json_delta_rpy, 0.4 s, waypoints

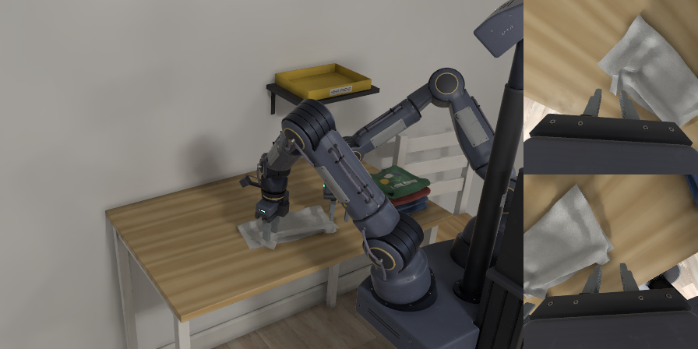R 415 69 58, 7 0 -100, -54 -84 -4, 33. L 445 292 59, 7 0 -100, 49 -87 4, 33. Base. Camera -737 1049 985, 75 -46 -47, -51 -86 2

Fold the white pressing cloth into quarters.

{"right": {"position": {"x": 4.3, "y": 9.3, "z": -23.3}, "rotation": {"roll": -0.5, "pitch": 3.1, "yaw": 27.3}}, "left": {"position": {"x": -0.1, "y": -9.6, "z": -22.1}, "rotation": {"roll": 0.5, "pitch": 2.6, "yaw": -15.5}}}
